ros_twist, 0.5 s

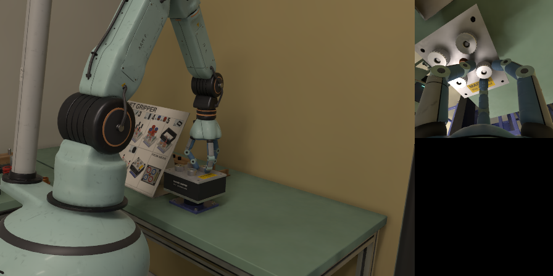R 389 75 122, 2 0 -100, 54 -84 1, 32, tips 0 -24 146, 21 12 146, -21 12 147. Base. Camera -478 -728 472, 72 66 -22, 68 -73 5

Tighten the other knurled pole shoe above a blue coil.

twist: {linear: {x: -0.047, y: 0.047, z: 0.053}, angular: {x: 0.01, y: 0.00, z: -0.45}}
gripper: {position: 0.035}
thumb: {thumb_x: 0.000, thumb_y: -0.002, thumb_z: 0.000}
index: {index_x: 0.000, index_y: 0.000, index_z: 0.000}
middle: {middle_x: 0.000, middle_y: 0.000, middle_z: 0.000}
cmd_vel: {linear: {x: 0.000, y: 0.000}, angular: {z: 0.000}}
